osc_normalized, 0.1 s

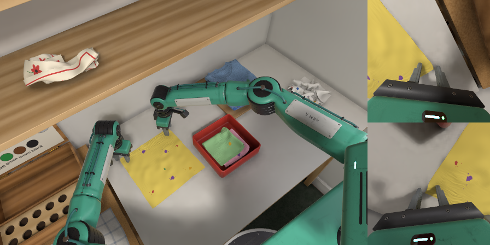R 734 57 14, -1 1 -100, -74 67 1, 37. L 713 286 16, 0 1 -100, 67 74 1, 36. Base. Camera 134 279 938, 52 -26 -81, -53 -84 -7

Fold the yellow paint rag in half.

[-0.002, 0.003, -0.008, 0.000, 0.001, -0.006, 0.48, -0.003, -0.005, -0.009, 0.000, 0.000, 0.000, 0.47, 0.000, 0.000, 0.000]
